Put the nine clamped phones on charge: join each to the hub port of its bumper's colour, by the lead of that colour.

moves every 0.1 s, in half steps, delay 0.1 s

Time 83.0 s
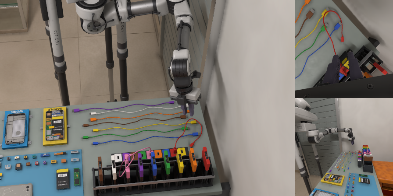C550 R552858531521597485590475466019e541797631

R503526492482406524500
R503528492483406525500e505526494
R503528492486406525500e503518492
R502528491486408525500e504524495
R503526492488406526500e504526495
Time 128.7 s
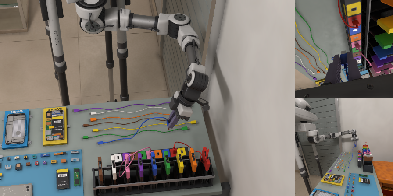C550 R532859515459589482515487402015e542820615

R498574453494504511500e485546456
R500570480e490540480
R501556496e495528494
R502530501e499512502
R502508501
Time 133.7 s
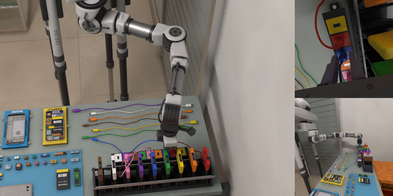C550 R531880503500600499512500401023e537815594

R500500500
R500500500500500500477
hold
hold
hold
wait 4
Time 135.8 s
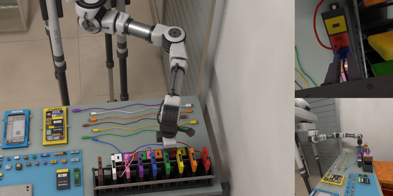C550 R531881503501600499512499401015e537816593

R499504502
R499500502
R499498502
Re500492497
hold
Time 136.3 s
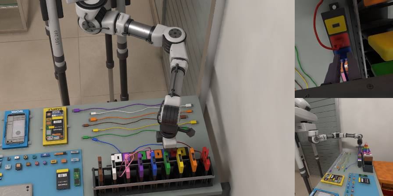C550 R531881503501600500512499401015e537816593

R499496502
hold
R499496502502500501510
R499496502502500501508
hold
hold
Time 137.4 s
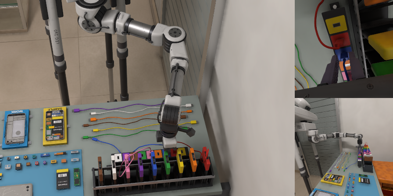C550 R531880503500600500512500401023e537815593

R520422513500496500500e504462515
R517412528499490502496e507454528
R500428560500472503500e514460561
R478452592502456507500e519472587
R462472604503446510500e517478600
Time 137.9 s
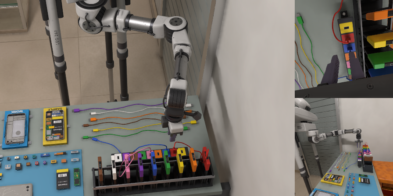C550 R534862510499600500522500403019e539806601

R450488603504440511500e511484598
R439500594507436510500
R429506584510432513500
R420514570514428515500e500498553
R412520554516426515500e499494534
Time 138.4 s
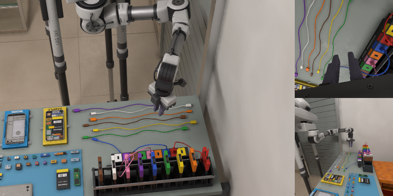C550 R520858536490600501571507430019e542802625

R405526539521426516500e498492509
R402530524524426518500e500498490
R403532509528426519500e502502471
R403534499531428519500e503510460
R408538488536428519500e501514446
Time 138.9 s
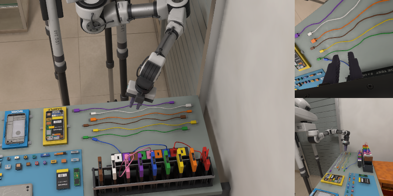C550 R495865545474596507596527495019e541801626

R414540478542430521500e499520434
R424540468548432523500
R433542459552434524500
R444546455556440525500
R452548454559446525500e486560426
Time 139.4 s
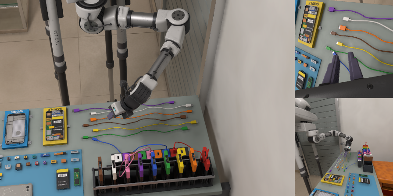C550 R473877539448583518570529565019e541808608

R464548455556456519500e482552434
R472546461546466515500
R482546477528480509500
R493544490512492504500
R498526496
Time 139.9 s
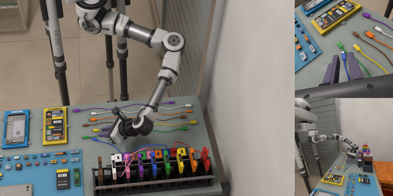C550 R463890528427562528537501593019e536823592

R500510500500498500500
hold
hold
hold
hold
R489504502
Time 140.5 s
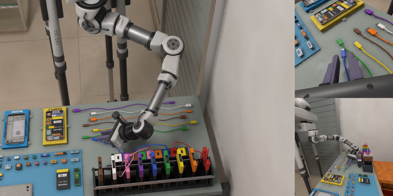C550 R463893528426561528535500594019e535826591

R478510503
R471516505
R471520505
R478524503e494506488
R486526502e494508491
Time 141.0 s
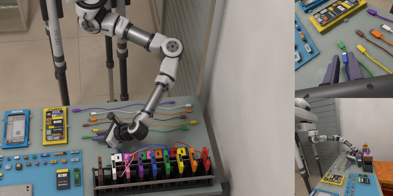C550 R458896529426562528535500594019e535828590

R493522502
R497516500
hold
hold
R500508500498500499481
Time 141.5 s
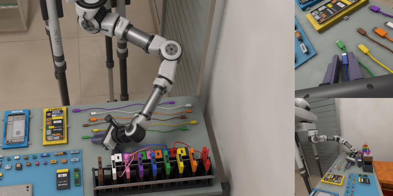C550 R456900529426561528535499594019e534830589

hold
hold
hold
hold
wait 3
R502478504498500496500
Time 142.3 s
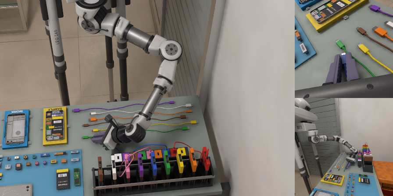C550 R456901530426561528535500594011e534830589

R508452509496500489500
R522434524491498476500
R537434541486496462500e519372547
R551436546481494453500e508348556
R559438547480494450500e493350562
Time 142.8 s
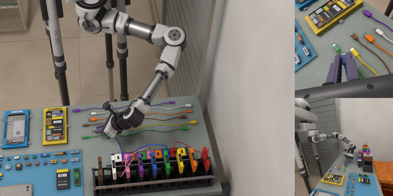C550 R460889534438575522534501594011e537812596

R566440542483492450500e490386570
R573442533484488448500e493428575
R584444516486486449500e497460568
R588444499486484452500e499482552
R590446478488480453500e502500524
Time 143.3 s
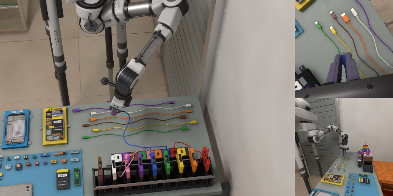C550 R479872544480598502525503597011e536785615

R585448457489480454500e503512490
R573452433494480455500e503524447
R562458411497480458500e498528413
R550466397501482463500e480508390
R540470390501484466500e462482384
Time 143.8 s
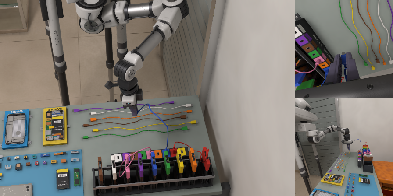C550 R500857530522597494509505600011e537788609

R537472385503486467500e448476380
R535476381505486471500e439486381
R533482380506486472500e434500382
R531488383506488472500e428512386
R527500395505492476500e430522400
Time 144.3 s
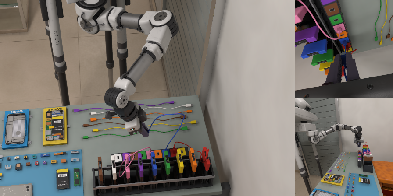C550 R511849499549587502494501600011e523785578

R522512414504494481500e439530419
R514532448504496488500e460530447
R504544478
R499532494
hold
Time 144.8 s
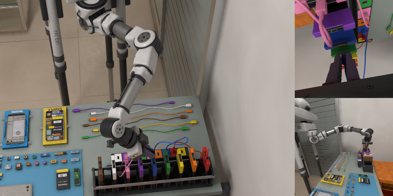C550 R515853480561579508488500599011e510792560

hold
hold
R500502500
hold
hold
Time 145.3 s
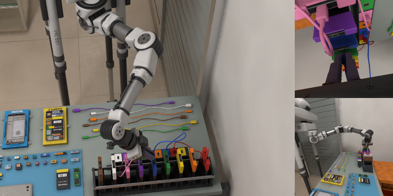C550 R515855480561579508488499599011e510793560

R501504498
R504508495
R502510494
R500510497
R500508500
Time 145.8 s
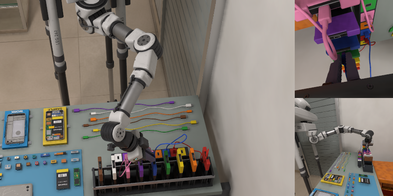C550 R516856479561579508488499599011e509794559

R500506500
R500510500
R500514500
R500518500502500501500
R499524502
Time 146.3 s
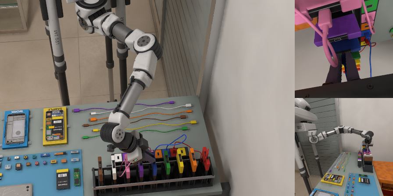C550 R516858479562578507488500599011e509795559

hold
R500522500
hold
hold
R500524500
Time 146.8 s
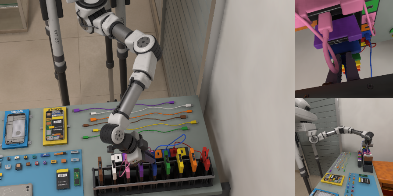C550 R516859480562578508488499599011e509796558

R500528500
R500530500
R500528500
R500518500
R500508500
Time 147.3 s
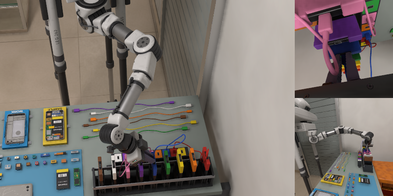C550 R516859480563578508488500599011e509796558

R500502500e502494504
R500498500e499492502
hold
hold
hold
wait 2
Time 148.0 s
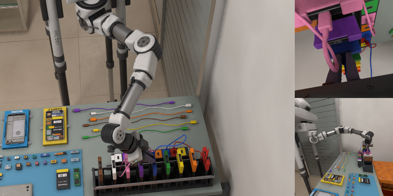C550 R516859480561579508488499599011e509795559

R500498500500500500510
R500498500500500500508
hold
hold
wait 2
R494486501
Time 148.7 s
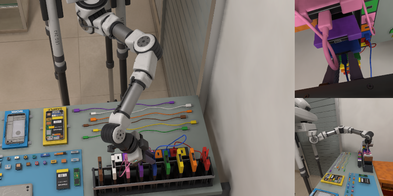C550 R516858479561579508488499599019e509795559

R484460498
R474438511500506503500
R469430537504516508500e518446539
R475444569509528512504e543442570
R484472598511542516500e565452599
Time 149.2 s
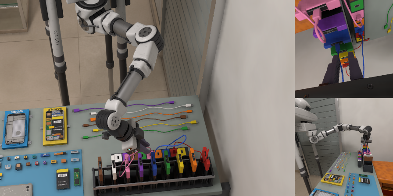C550 R510845485558581504497497600019e511788563

R489498614514554518500e582488617
R494510618518558516500e581512622
R498518616522562511500e566514618
R501526611525568507500e549506615
R506536602530572503500e536506605
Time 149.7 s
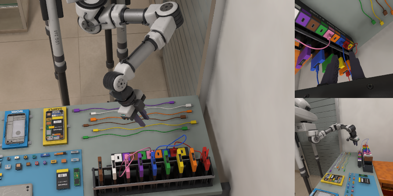C550 R508846515547588491549483586023e530783592

R513542592535576497500e531526589
R522546580539578492500e529542572
R533548565544576488500
R543550553548576483500
R550552540550576480500e497488520
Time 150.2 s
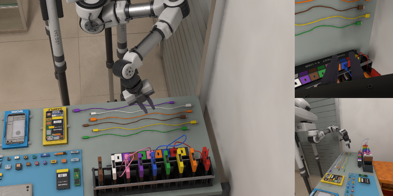C550 R515858537546588491587457522023e538789615

R555552529552574477500e499496504
R559550522557572475500e502518487
R559550515561568473500e499508469
R557552508565566471500e490490447
R555550504569562472500
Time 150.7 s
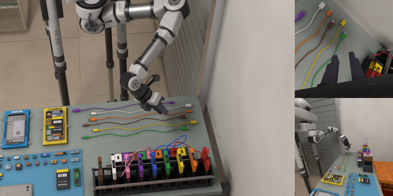C550 R531872543563578500563449441023e538790614

R554548501572556471500e492518431
R551548499569550475500e494534435
R542552497564542478500e491534436
R530550497548528483500e489532442
R514550498527514491500e493534457
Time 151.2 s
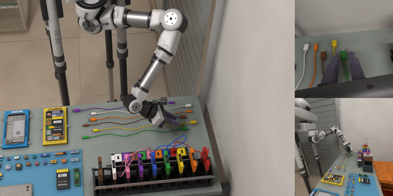C550 R544886543582556510517492402023e535794597

R506538499511506496500
R500518500503502500500
hold
hold
R500500500
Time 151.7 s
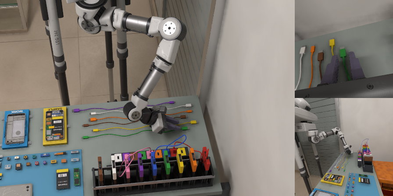C550 R546892543584553511512500401023e534800590

R510504503
R527508508
R534518511
R534526511
R527528508500502500500e511530518
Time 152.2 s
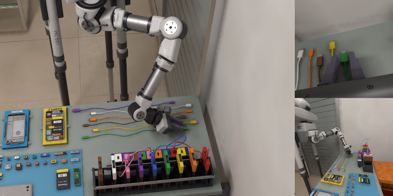C550 R551895544584553511513500401023e535800593

R513524502e513536520
R503518502e507528510
R500508500e502512504
hold
hold
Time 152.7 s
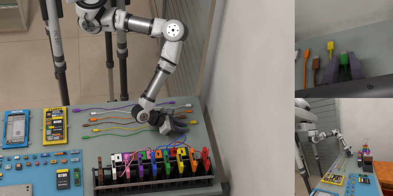C550 R554899545585552510512500401023e537806596

R500506500500500500477
hold
R500506500500500503500
hold
hold
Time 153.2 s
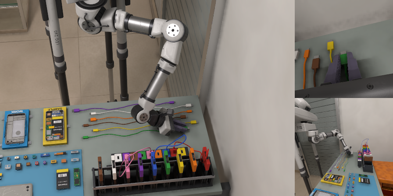C550 R554899545585552510512500401015e537807596

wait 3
R500478500
R500446500
R502414501
R500398500
R493390500498500506500e497434553
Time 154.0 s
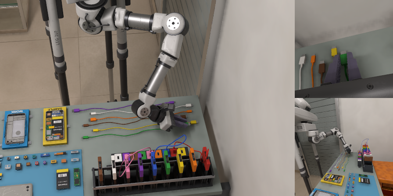C550 R554888545584553510512500401015e537799600

R483392502494500515500e502446577
R466408505487502530500e508476599
R450430507482504544500e506492605
R438452506481504551500
R432468501482504554500
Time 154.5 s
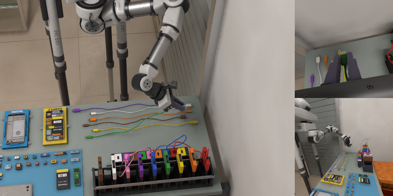C550 R547863546570571504511494401015e538787622

R427476497482504557500
R422480494483506555500
R418486483485506554500
R418490473486506555500e510552513
R425494460489508554500e512554494
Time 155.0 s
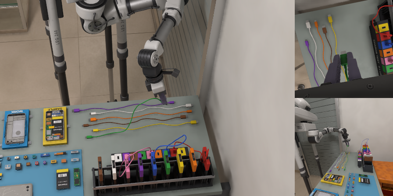C550 R526856545527596488511485402015e539794638

R435496446489508554500e514564478
R450504427490508553500e515572454
R465510413493508550500e513574437
R478518400493508545500e508568420
R486524392494506538500e499564409
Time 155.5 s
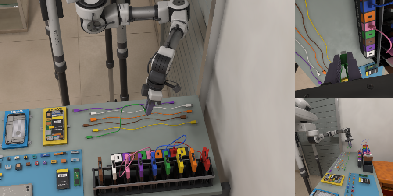C550 R510856529477595480512483402015e543811629

R492534391496506532500e491560406
R496544399496506525500e486548406
R497560428498504516500e484550438
R499568459498502509500e487546468
R502562484e492536491
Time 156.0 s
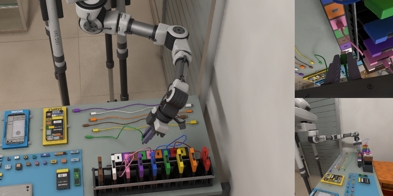C550 R507866503450584480511483402015e540827605

R501550496e496524499
R500528500
hold
hold
hold
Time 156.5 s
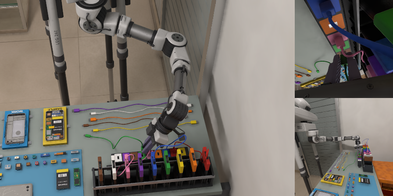C550 R507877501449584479511483402015e538833603

hold
hold
hold
hold
hold
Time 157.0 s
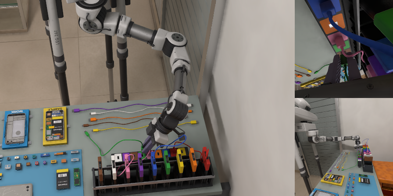C550 R508877501449584479511483402015e538832603

R500502500
hold
hold
R500506500
R500512500499498502500
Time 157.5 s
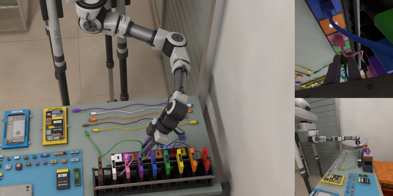C550 R508877501449584479511483402015e538833604

R501514498
R500512500
R500512500
R499514502
R500514503501500498500
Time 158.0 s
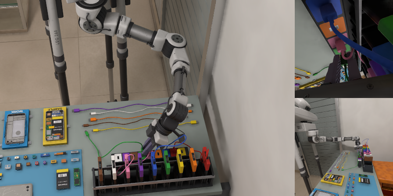C550 R508880500449583478512482402015e538835604

R502514501
R502516501
R502520501
hold
hold
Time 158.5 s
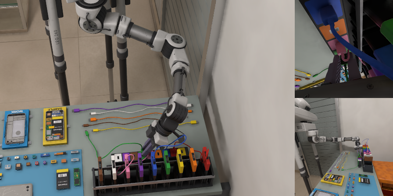C550 R507881500449583478512481403015e538836604

hold
R500510503
R500502503
R500498503e503488500
R500496503
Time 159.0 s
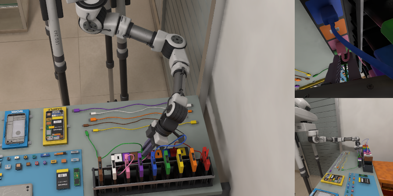C550 R507881500449583478512482402015e538835604

hold
R502500501
R502502501
R500506500
R500512500
R500516500
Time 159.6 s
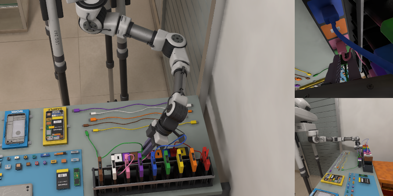C550 R508880501449584478512482402015e538834604

R500520500
R500524500
hold
hold
R500512500
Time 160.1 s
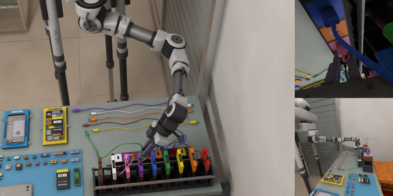C550 R508882500449583478512481402015e538836604

R500504500503500500510
R500502500501500498508
hold
hold
R499502502501498498500
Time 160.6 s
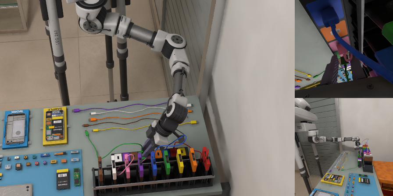C550 R508881501450584478512482402023e538835604

R497500500502496487500
R497500500505496474500e506458495
R496498499508494466500
R497496498509494464500
R498498499513494467500
